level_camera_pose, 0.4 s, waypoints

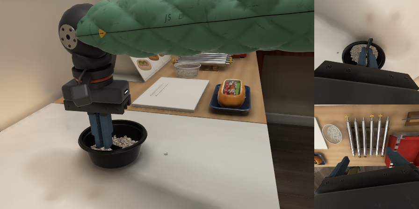R 209 55 1306, 0 100 0, 9 0 100, 110. L -112 259 452, 1 100 5, -97 0 24, 6. Camera 323, -1 38 92, 100 3 0
R552514576500600500509500600110 L472565363501600505403500524006

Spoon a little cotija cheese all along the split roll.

L472565365505598520403500524000
